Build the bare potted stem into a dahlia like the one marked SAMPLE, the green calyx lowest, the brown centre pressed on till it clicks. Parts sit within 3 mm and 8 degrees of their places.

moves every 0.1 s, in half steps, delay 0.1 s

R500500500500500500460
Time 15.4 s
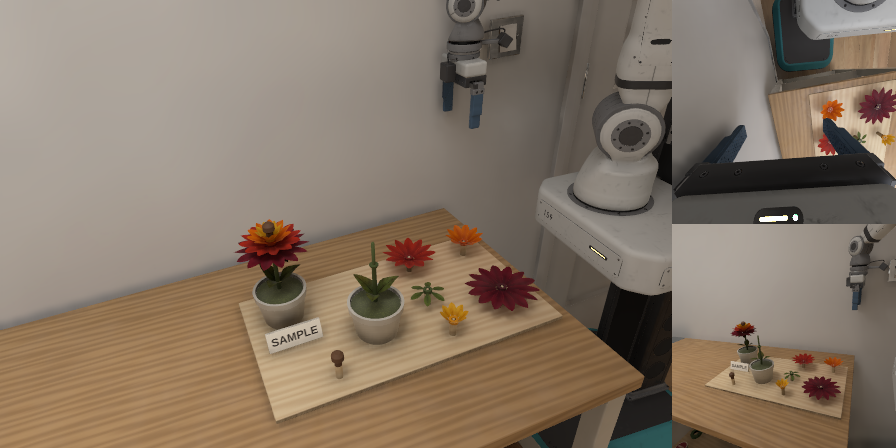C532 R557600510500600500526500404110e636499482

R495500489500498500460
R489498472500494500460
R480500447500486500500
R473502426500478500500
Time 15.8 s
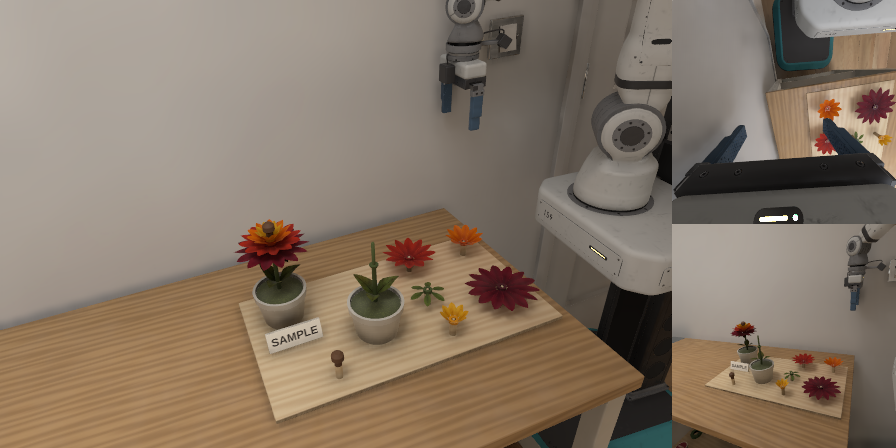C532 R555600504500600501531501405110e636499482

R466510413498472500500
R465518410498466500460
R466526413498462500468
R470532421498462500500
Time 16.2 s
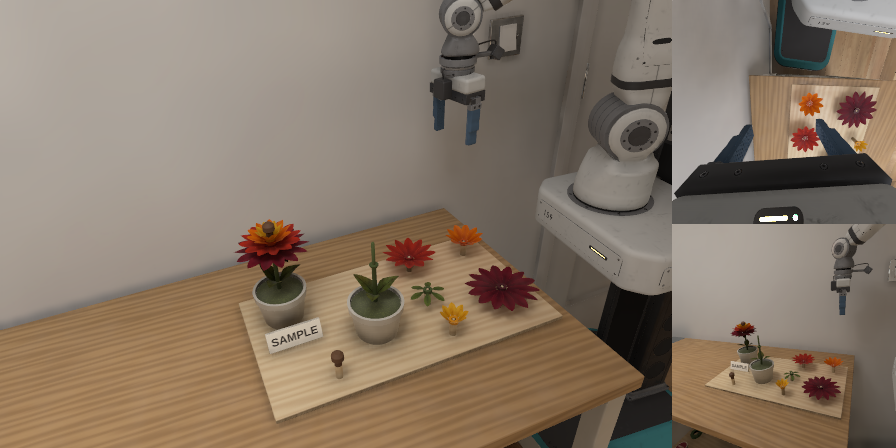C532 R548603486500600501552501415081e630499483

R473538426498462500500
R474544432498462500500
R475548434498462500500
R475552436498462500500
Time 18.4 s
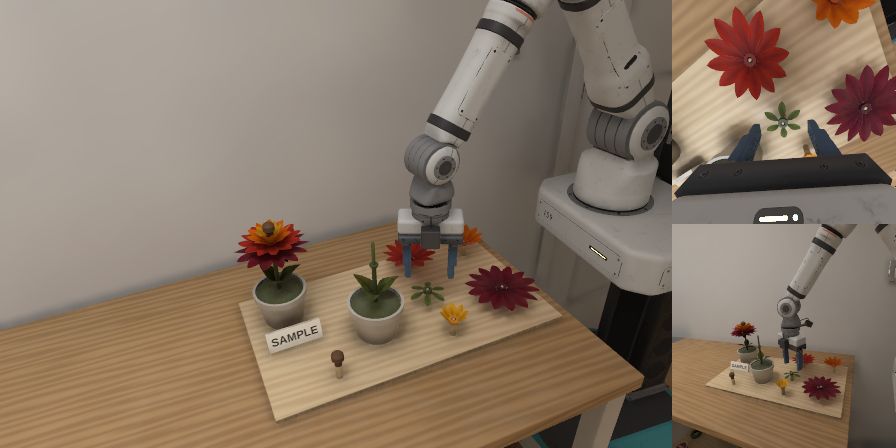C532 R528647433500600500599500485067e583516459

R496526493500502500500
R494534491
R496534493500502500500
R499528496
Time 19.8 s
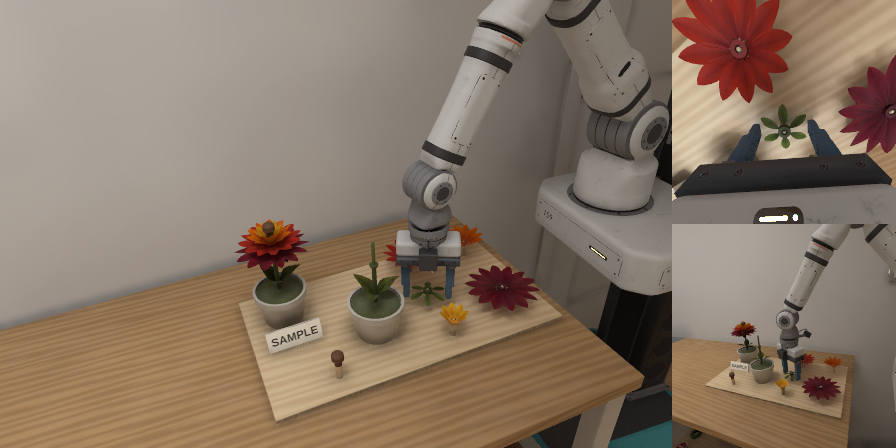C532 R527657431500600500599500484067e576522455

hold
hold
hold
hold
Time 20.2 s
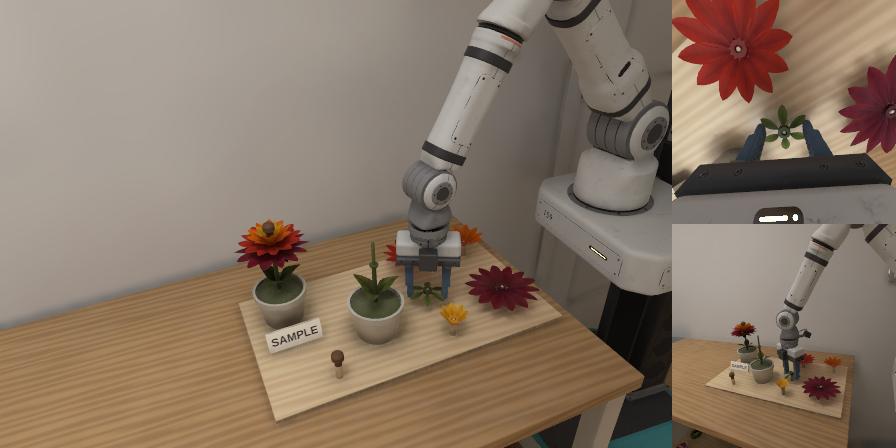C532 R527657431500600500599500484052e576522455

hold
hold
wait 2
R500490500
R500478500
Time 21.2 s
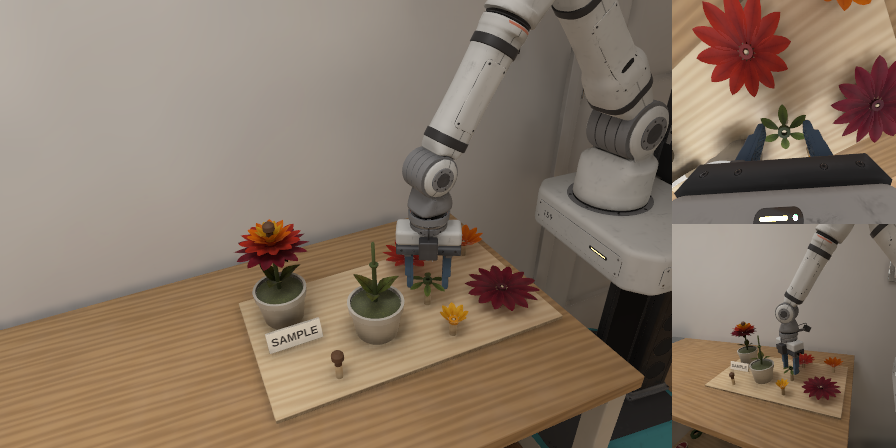C532 R527650431500600500599500484052e580519456

R490414476500496500500
R489406470500494500500
R489402468500494500500
R489404468500494500500
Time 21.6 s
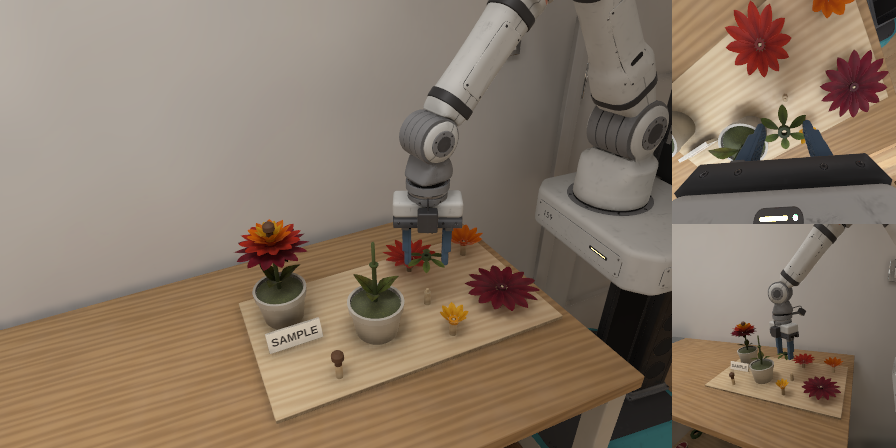C532 R525631426500600500599500487052e588513459

R486406464500494500500
R482412459500494500500
R479440445500494500500
R476470438
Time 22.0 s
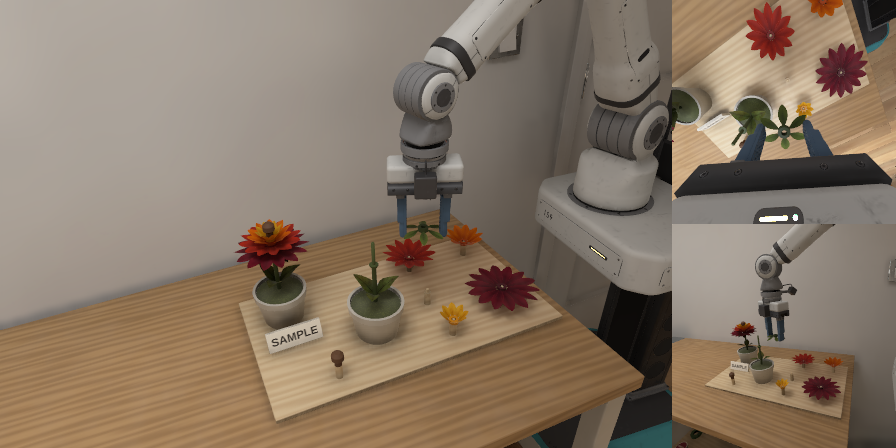C532 R522612418499600500600501491052e594510460

R480496447
R486508466
R494508485
hold
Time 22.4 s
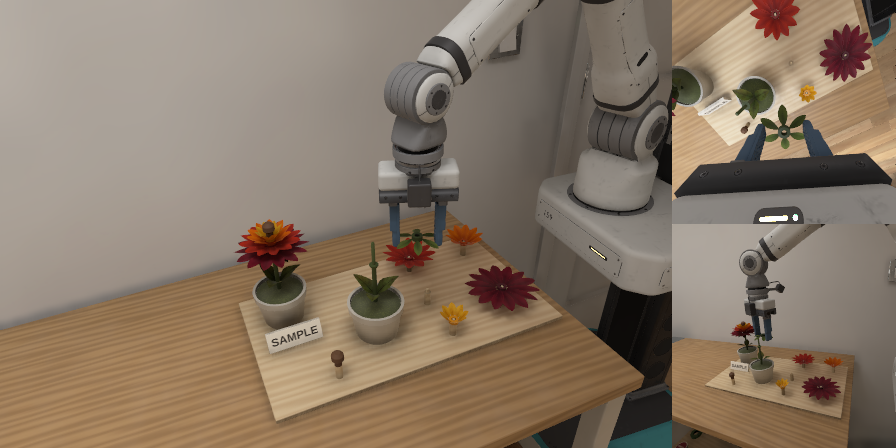C532 R519611408500600500600500492053e591513455

hold
hold
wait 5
R485500506
R466500514
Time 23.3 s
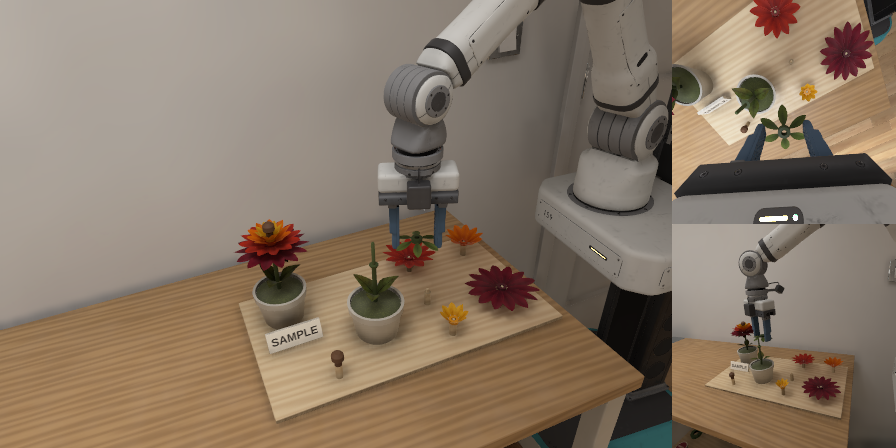C532 R519611408500600500600500492053e590514454

R448502522
R440502524
R449500520
R464500514
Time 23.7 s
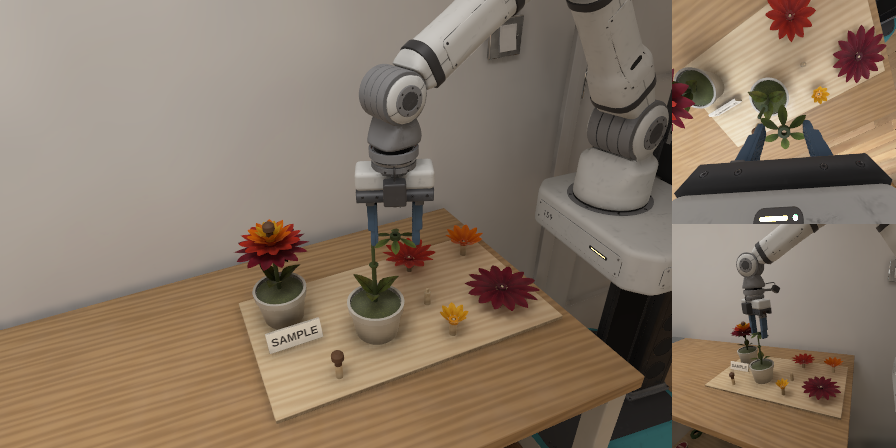C532 R508612412500600500600500492053e583518454

R483500508
hold
hold
hold
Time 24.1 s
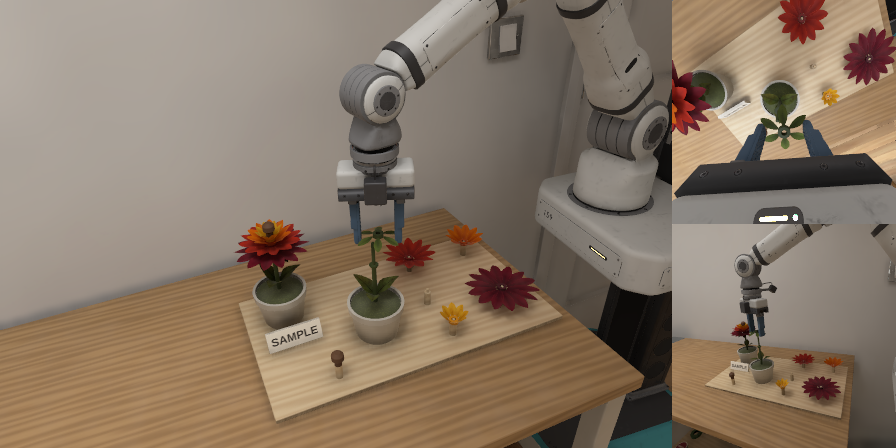C532 R504612413500600500600500492053e581519454

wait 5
R491502506
R484506512
R486512511
R495514505
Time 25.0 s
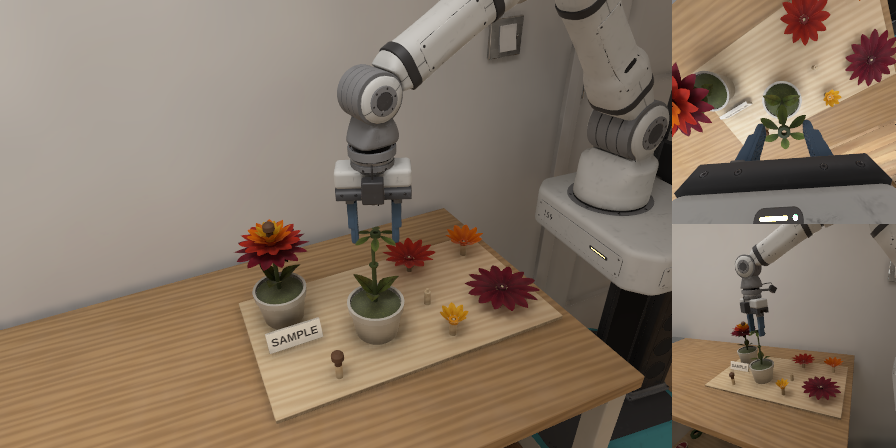C532 R503612415500600500600500492053e580519455

R500512500
R500512500
R500512500
R500510500
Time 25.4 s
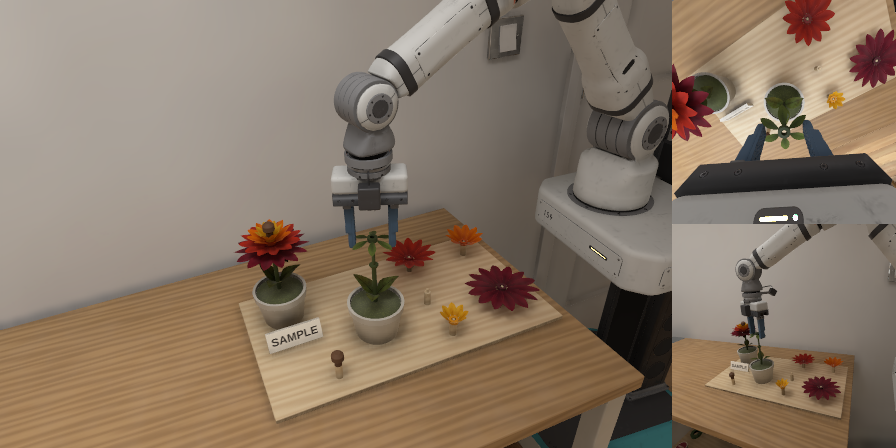C532 R502615415500600500600500492053e579520454

R500510500
R500512500
R500510500
hold
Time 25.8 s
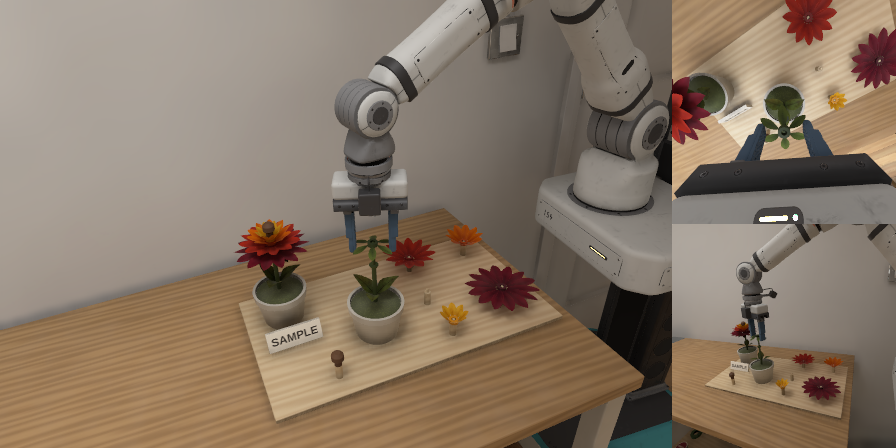C532 R502618415500600500600500492053e578521454

hold
R500500500
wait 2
R500508500
R500518500
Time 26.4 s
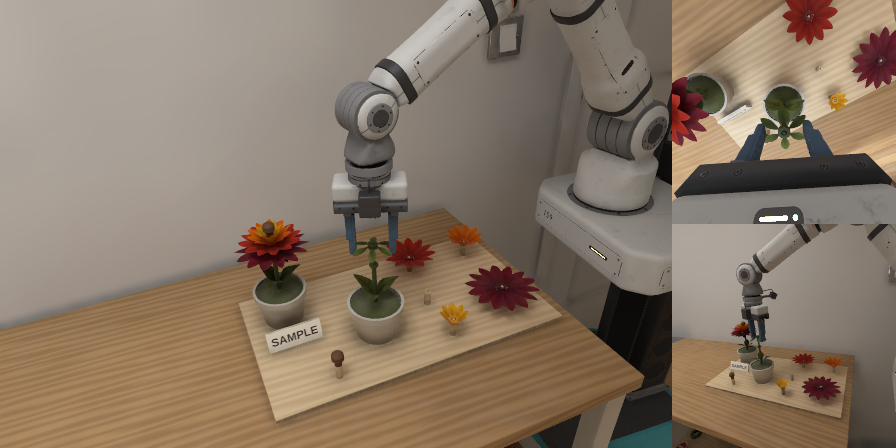C532 R502619415500600500600500492053e578521454

R500524500
R500522500
R500522500
R500522500
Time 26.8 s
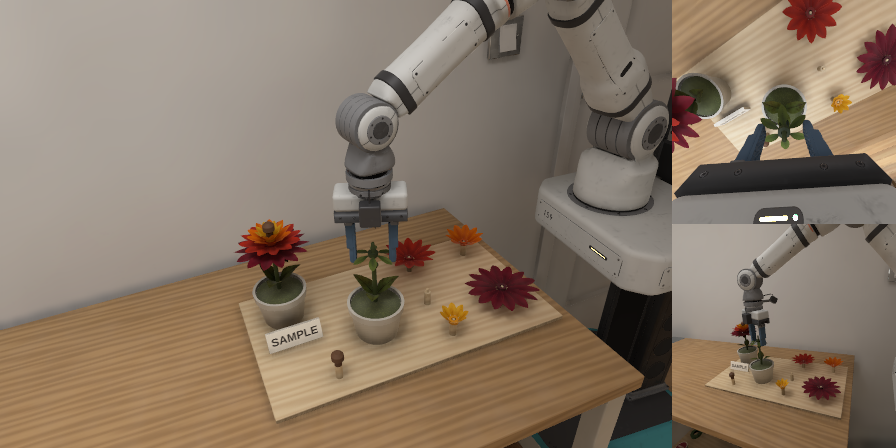C532 R502623415500600500600500492053e577522453

R500518500
R500514500
hold
hold
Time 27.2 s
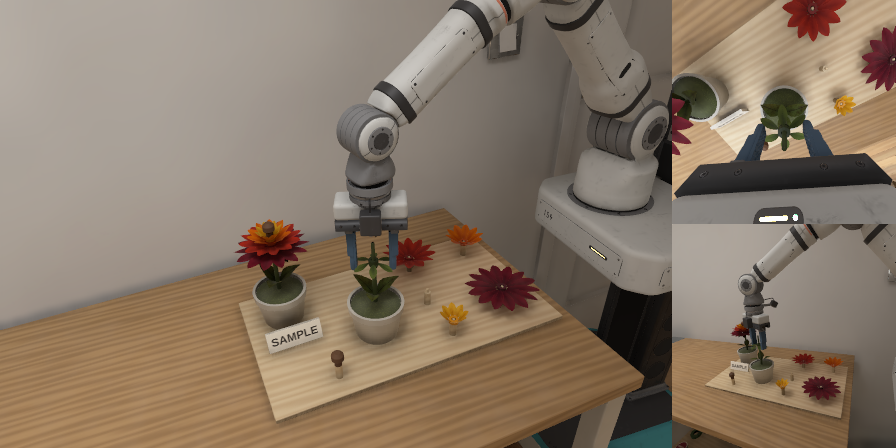C532 R502627415500600500600500492053e576523453

hold
hold
hold
R500500500500500500511
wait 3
R502500500
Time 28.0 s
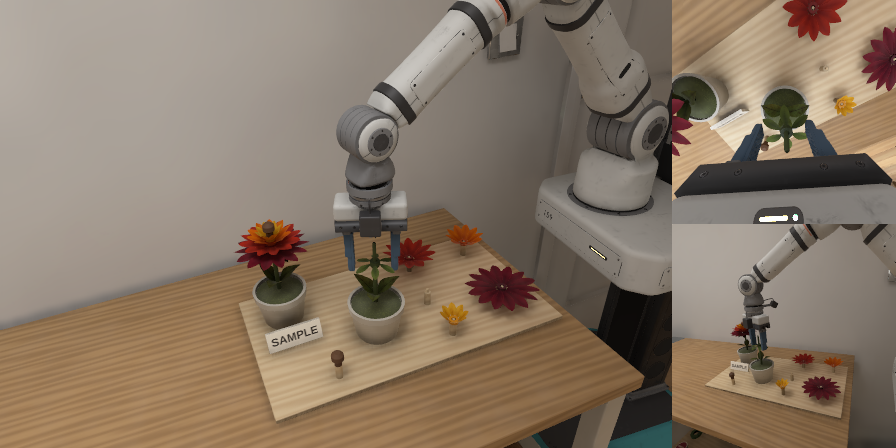C532 R502627415500600500600500492064e576523453

hold
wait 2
R500492500
R500482500
R500466500
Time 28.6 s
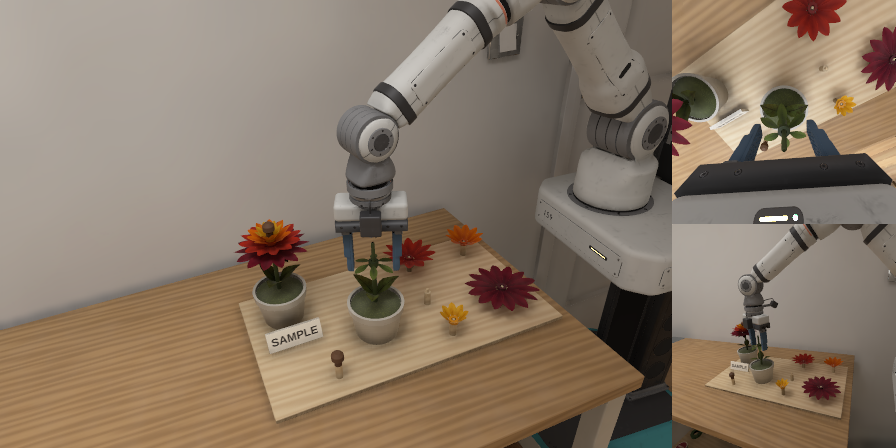C532 R502626415500600500600500492064e576523453

R500448500
R502442500
R502450500
R500468500
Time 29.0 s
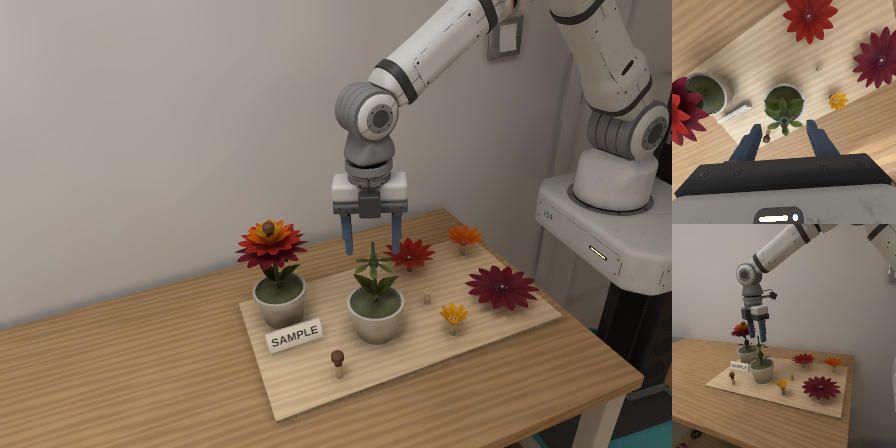C532 R502617415500600500600500492064e579520454

R500486500
hold
R500500500
hold
hold
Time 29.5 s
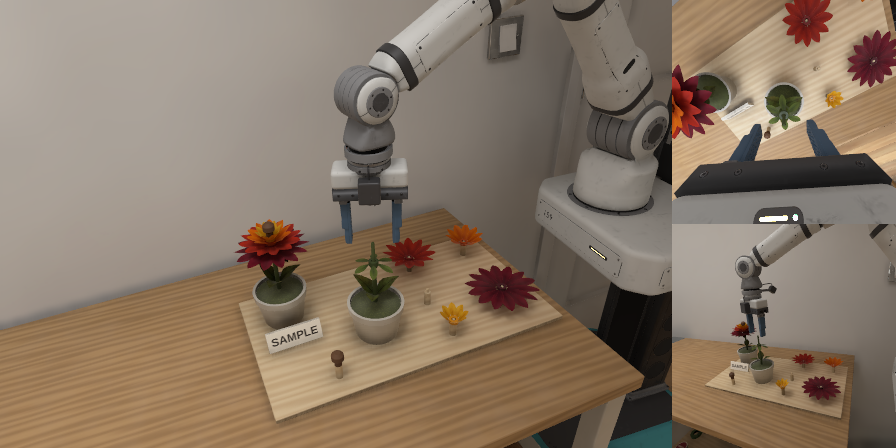C532 R502613415500600500600500492064e580519455

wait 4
R508484500500498500533
R521470501500496500500
R548472505500494500500
R575488505500492500500
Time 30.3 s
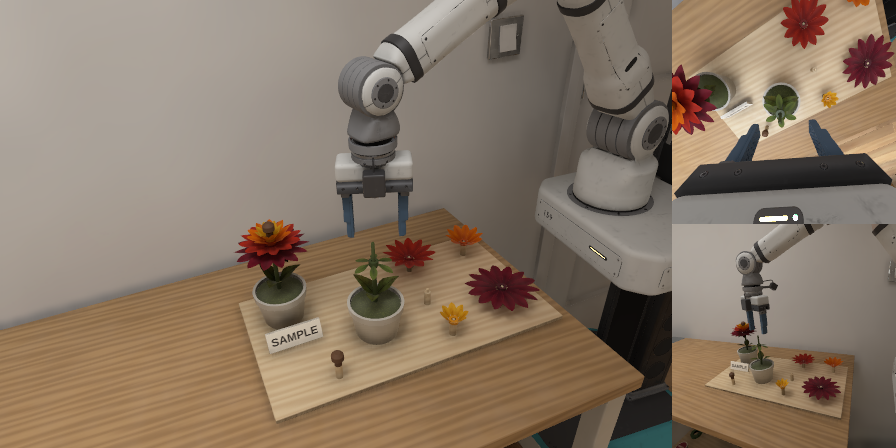C532 R505609415500600500600500494074e582518456

R592508506500490500500
R596526507500488500500
R592546508500486498500
R586560507502486498500
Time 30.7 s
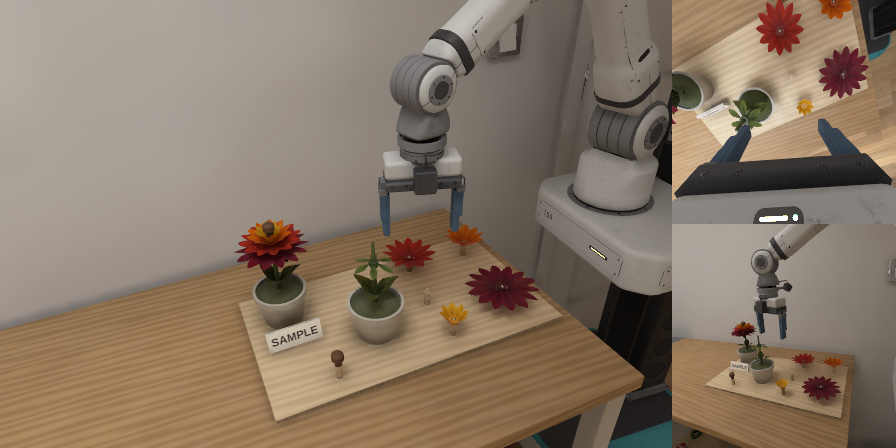C532 R524612417499600500600501502097e594510459

R579568507502486500500
R577570505500486500500
R577570505500488498500
R577570507500488498500
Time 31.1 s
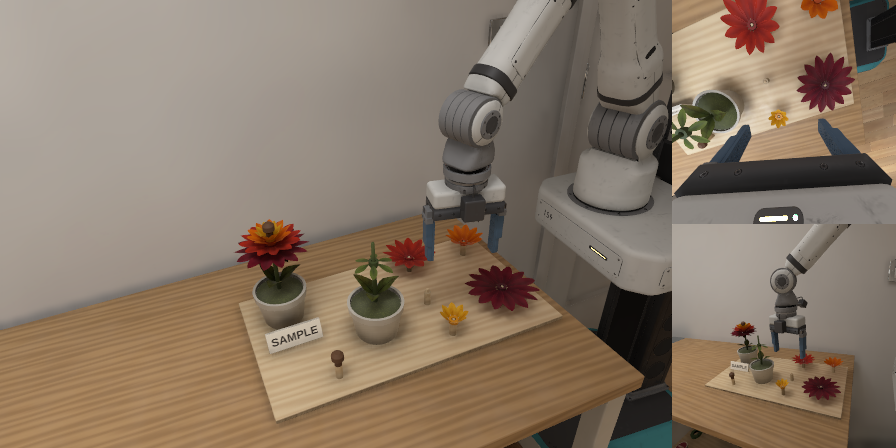C532 R543628418500600500599500513097e600508459

R577572505500488500500
R575570505500490500500
R569566505500492500500
R559558505500494500500
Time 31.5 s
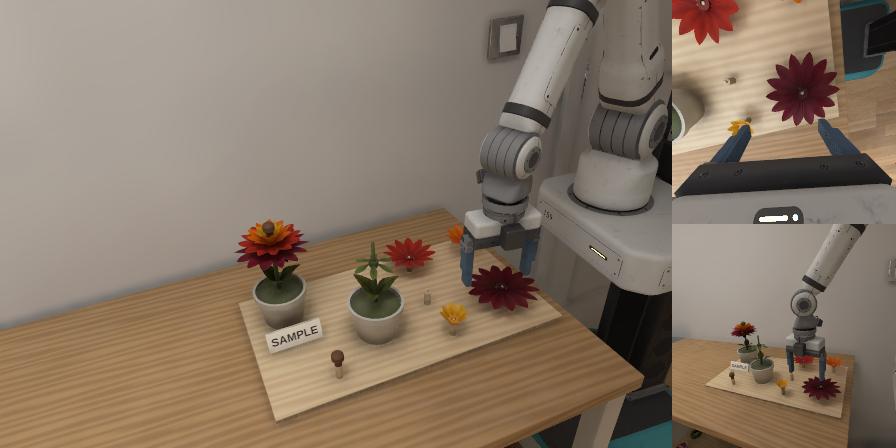C532 R558643419500600500598500520097e601509455

R540544503
R523532503
R511516502
hold
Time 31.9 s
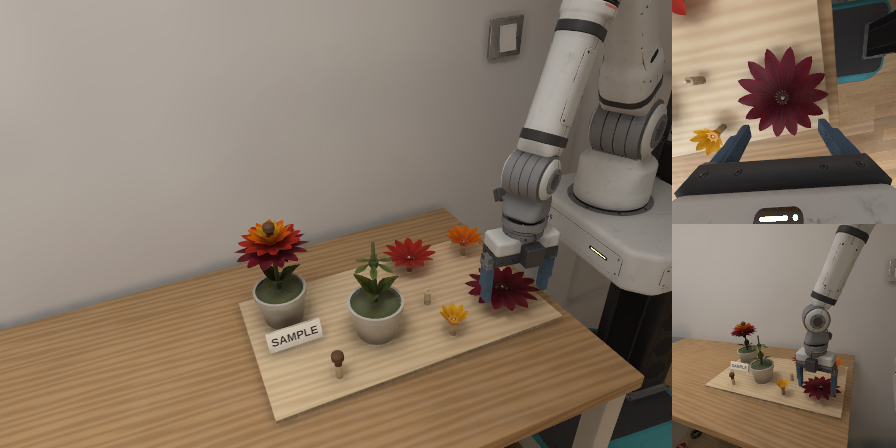C532 R564651420500600500598500522097e599511451

hold
hold
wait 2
R500500500
hold
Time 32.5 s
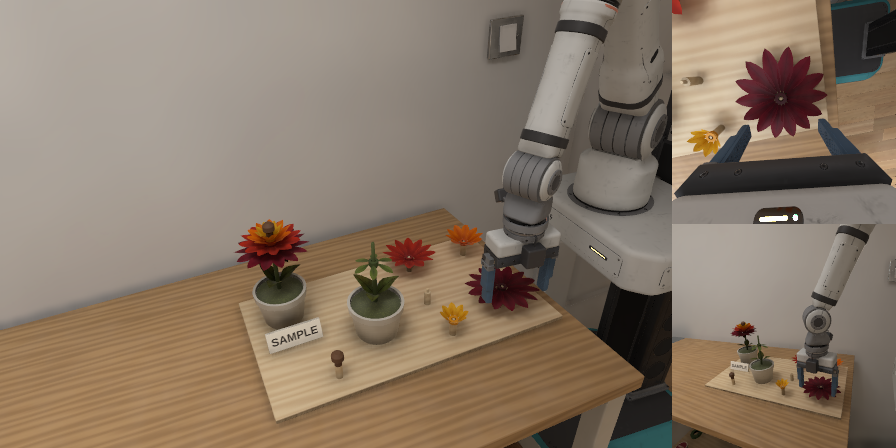C532 R564650420500600500598500521097e599511451

hold
R499510496
R499520494500502500500
R499526496
R500522498
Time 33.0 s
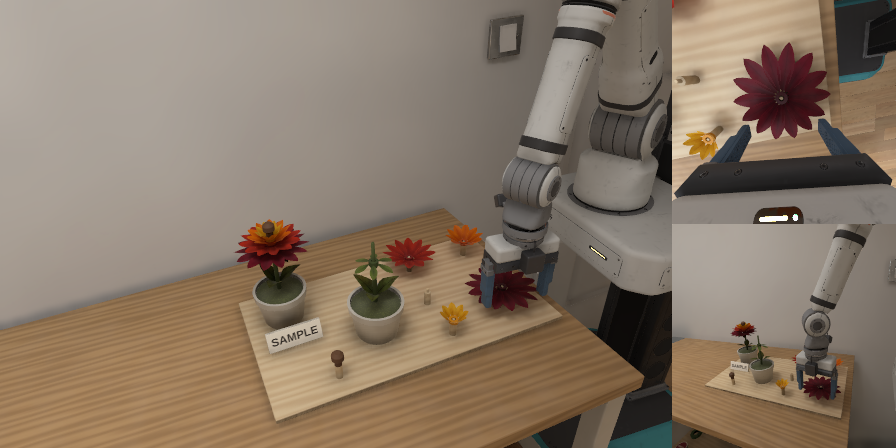C532 R564654419500600500598500521097e597513449

R500516500
R500510500
hold
hold
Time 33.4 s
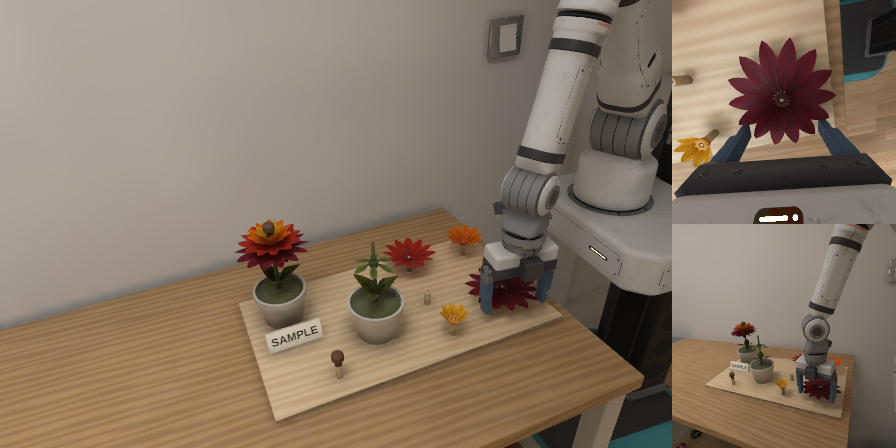C532 R564656419500600500598500521097e595514447

hold
hold
hold
R500500500500500500481
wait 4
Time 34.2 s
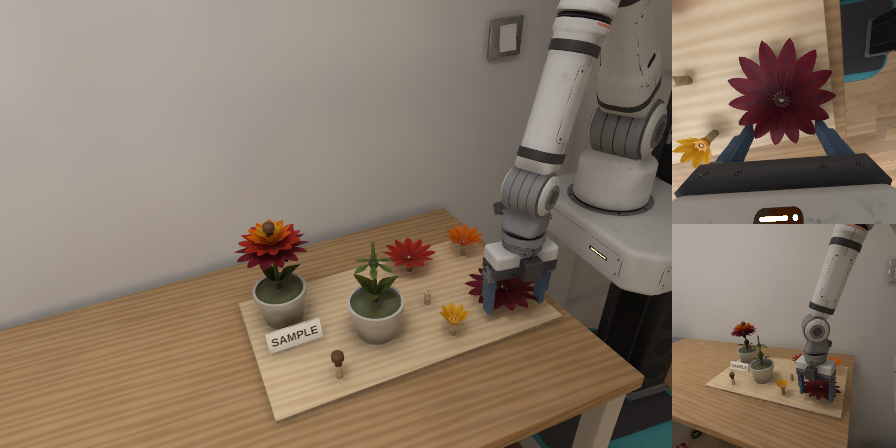C532 R564656419500600500598500521084e595514447

hold
hold
hold
hold
hold
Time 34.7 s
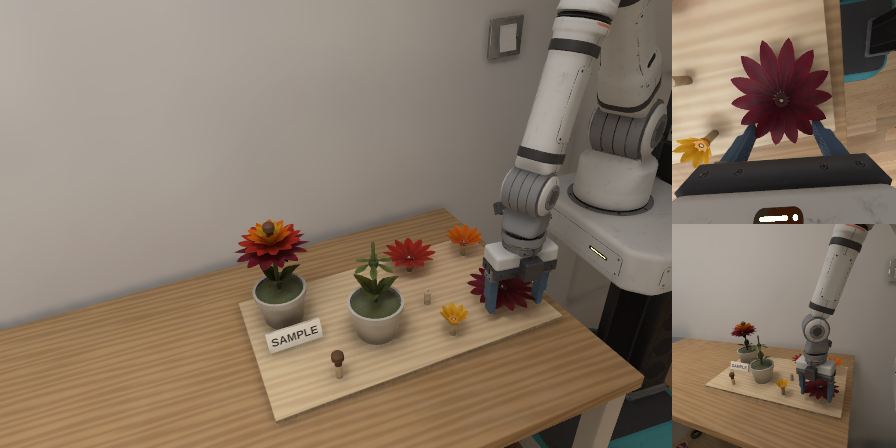C532 R564656419500600500598500521078e595514447

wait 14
R500496500
R500488500
R502468500
R500450500
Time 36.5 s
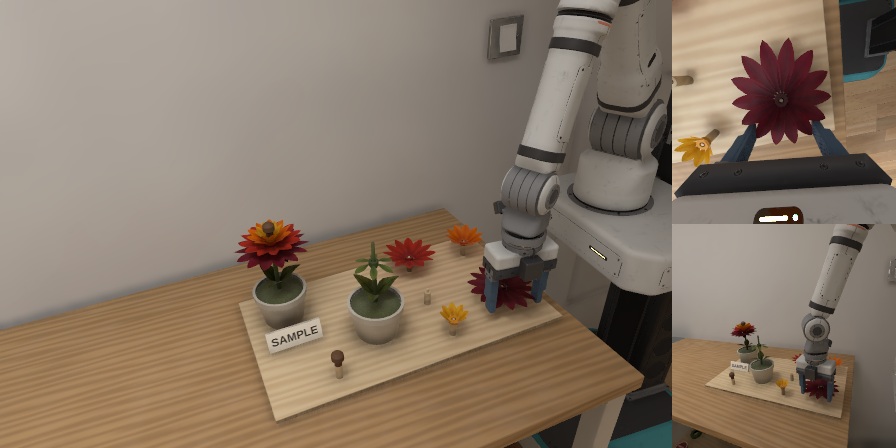C532 R564655419500600500598500521078e596513448

R487438499500502500500
R470432495
R445430486500504500500
R426432482500506500500
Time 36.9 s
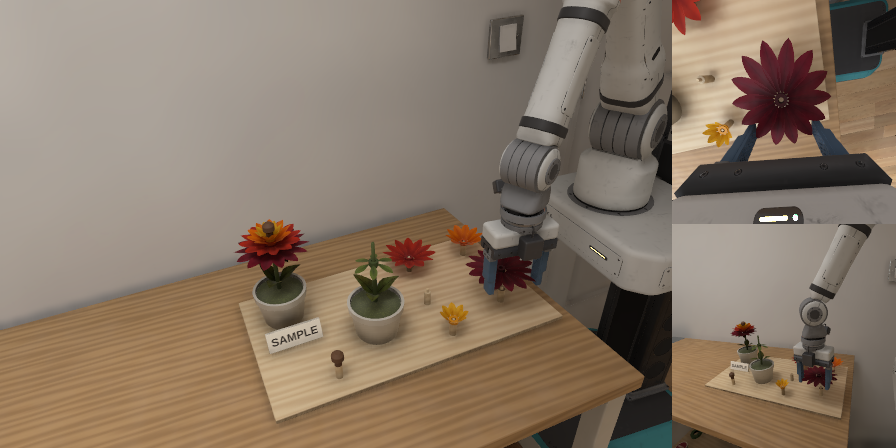C532 R561643419500600500598500520078e602508455

R416434480500510500500
R416432480500510500500
R417432480500510500500
R416432480500510500500
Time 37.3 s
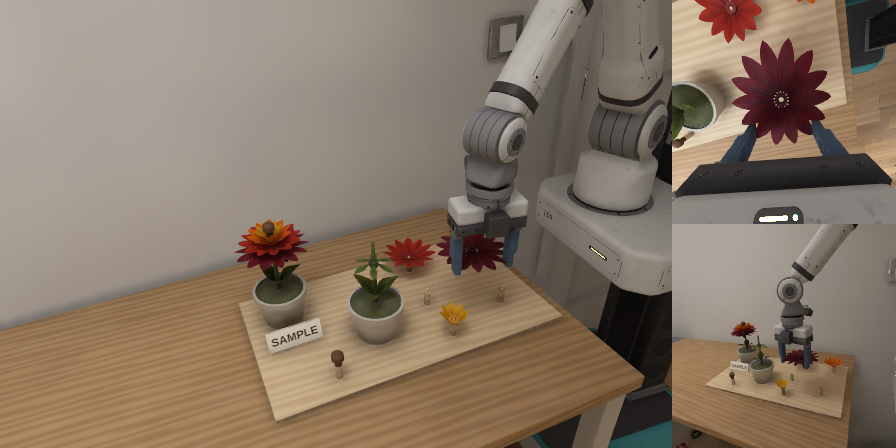C532 R545629415500600500599500514078e601508457

R414434481500512500500
R412438481500512500500
R409450478500510500500
R402462477500508500500
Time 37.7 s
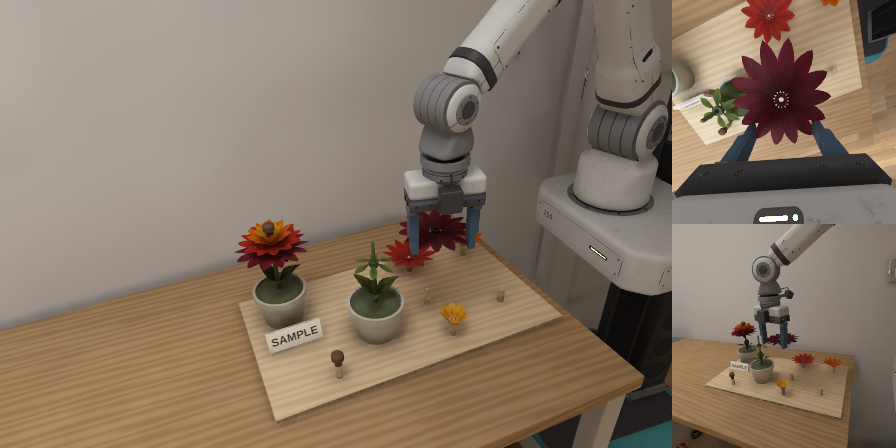C532 R527615410500600500600500506078e595511456

R404478477500508502500
R413492479500506502500
R437504486
R459510491
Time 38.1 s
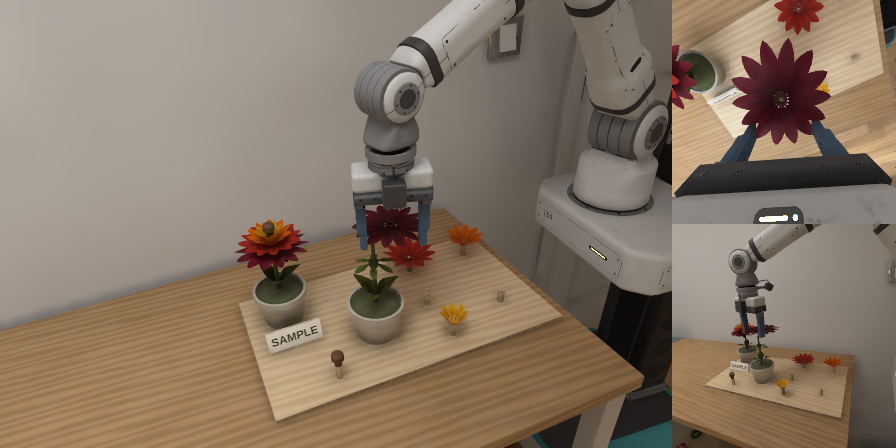C532 R507609406500600500600500500078e583519451

R483506496
R496502499
R500500500
hold
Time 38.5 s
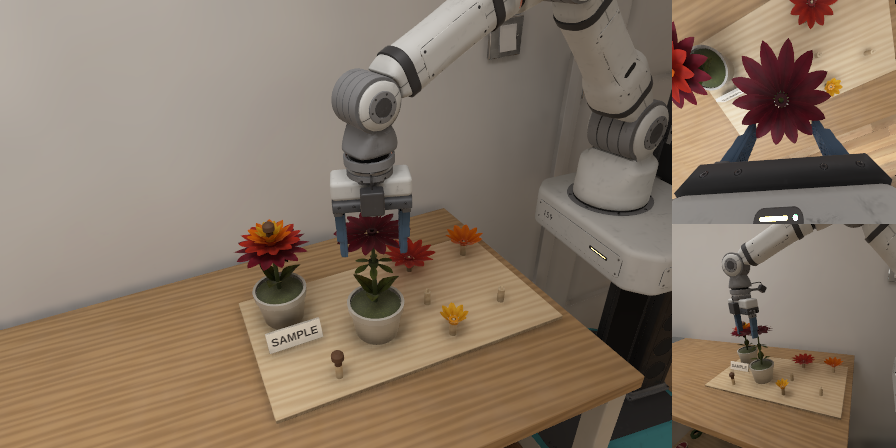C532 R502611404500600500600500500078e578523449

hold
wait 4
R500506500
R500514500
R500516500
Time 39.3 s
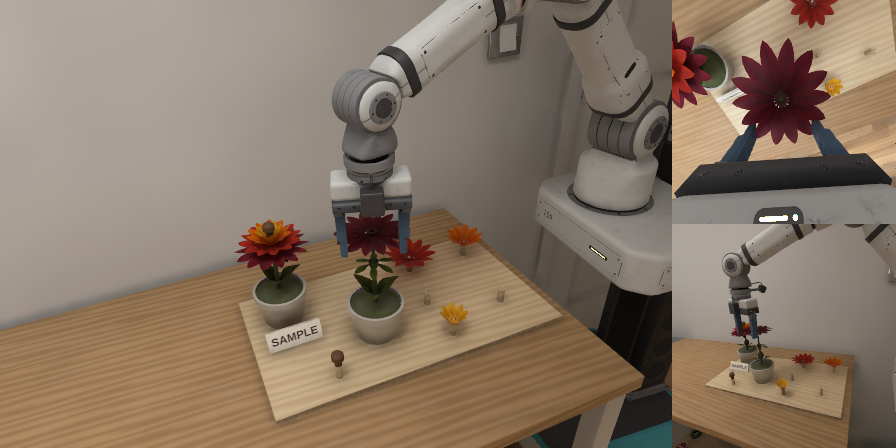C532 R502612404500600500600500500078e578523449

R500514500
R502512502
R502514500
R500514500
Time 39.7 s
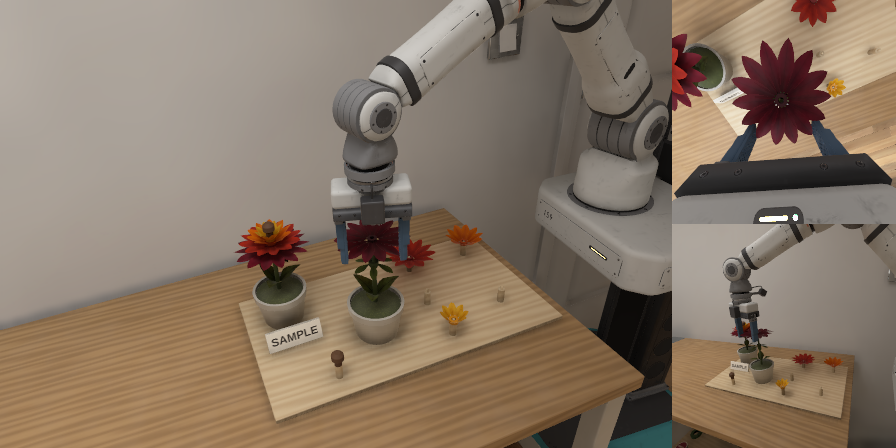C532 R502614404500600500600500500078e578523449

R500514500
hold
hold
hold
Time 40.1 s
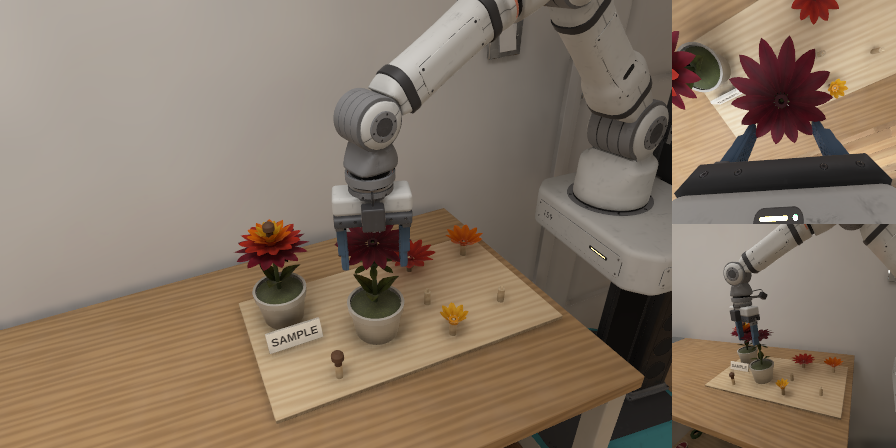C532 R502617404500600500600500500078e577524449

R500500500
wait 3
R500498500500500500503
hold
R500504500
R500514500
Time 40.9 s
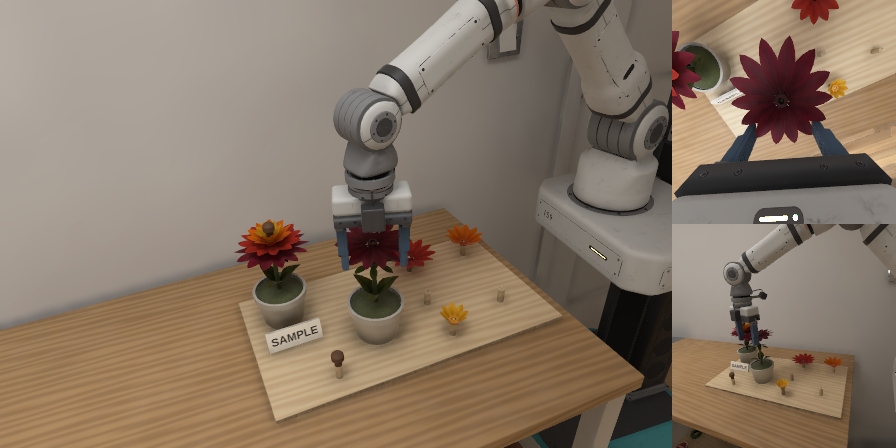C532 R502617404500600500600500500081e577524449

R500522502
R500524500
R500522500
R502518500
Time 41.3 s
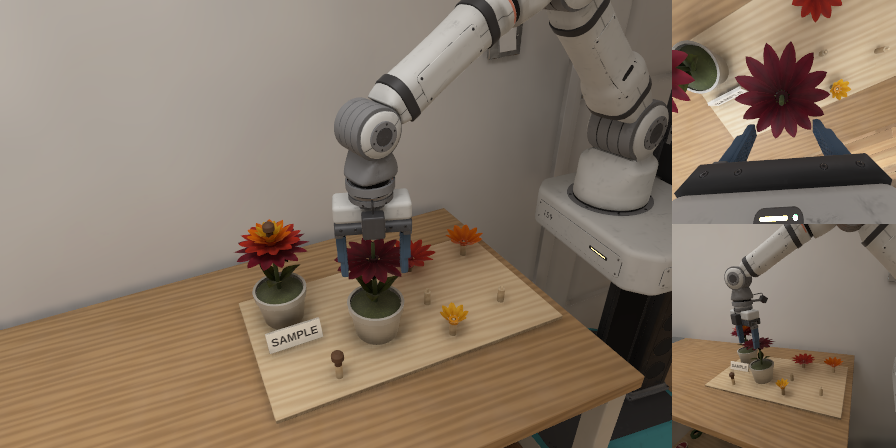C532 R502621404500600500600500500081e576525448

R500512500
hold
R500502500
hold
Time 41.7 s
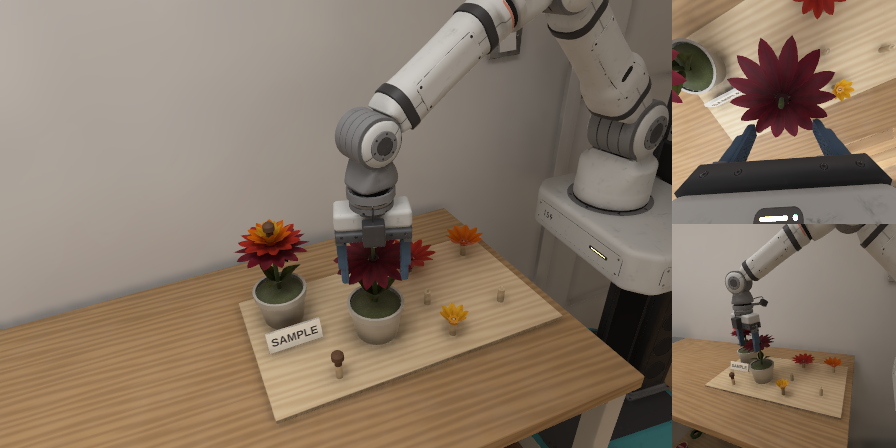C532 R502623404500600500600500500081e575526448

hold
hold
R500500500500500500509
hold
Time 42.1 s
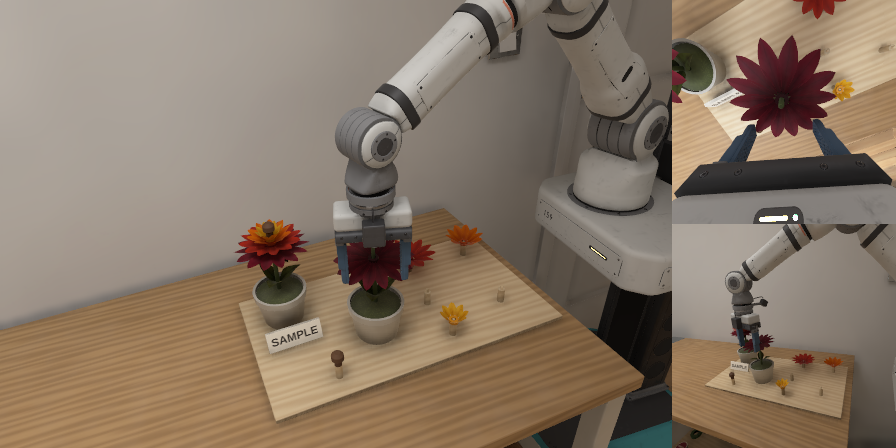C532 R502624404500600500600500500081e575526448

hold
hold
hold
hold
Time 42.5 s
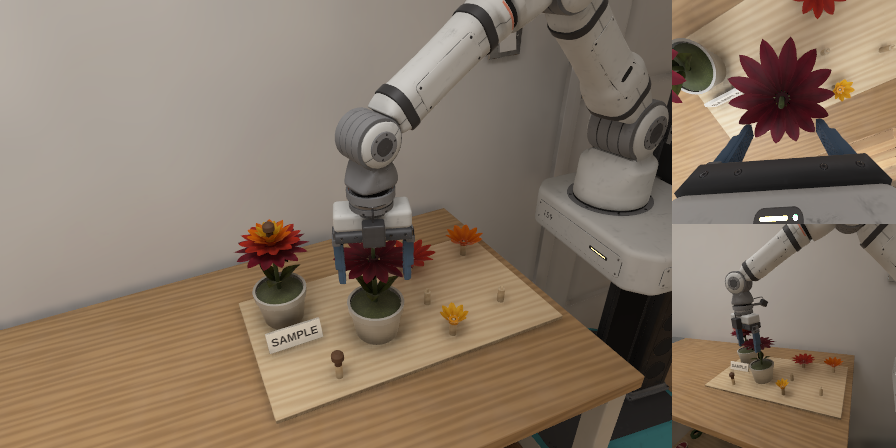C532 R502624404500600500600500500090e575526447

R500494500
R502486500
R501470504
R500456510500498500500
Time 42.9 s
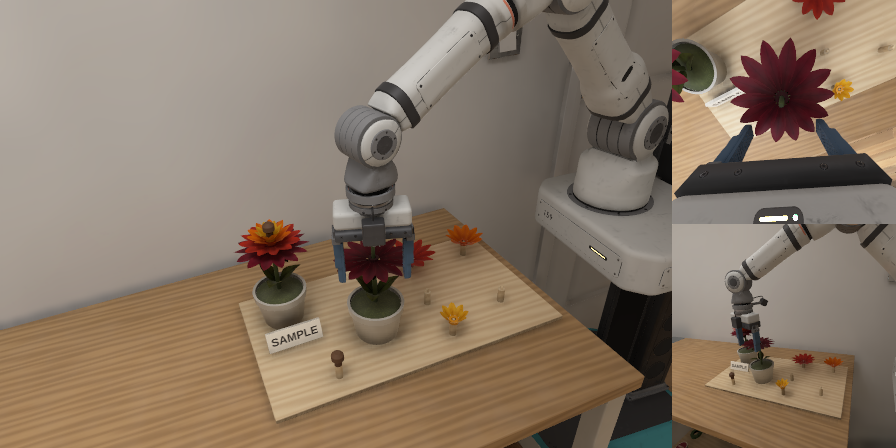C532 R502622404500600500600500500090e576525448

R501454524500496500500
R501462541500494500500
R501476549500494500500
R502486543
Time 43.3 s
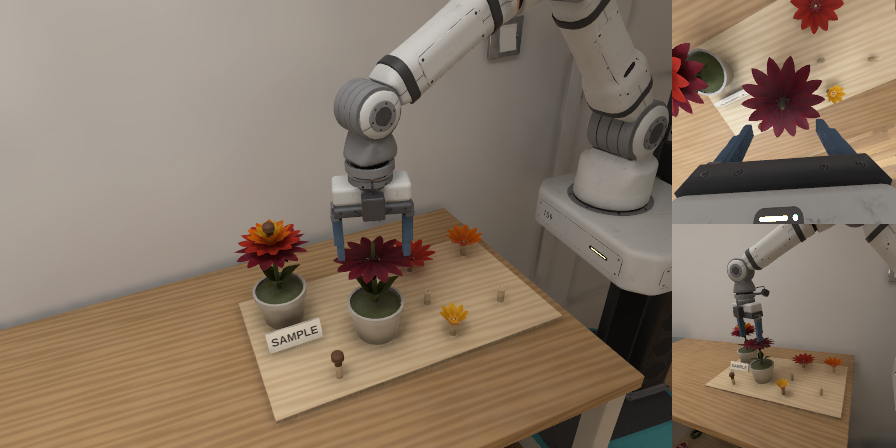C532 R502614409500600500600500503090e579522452

R500494527
R501498512
hold
hold
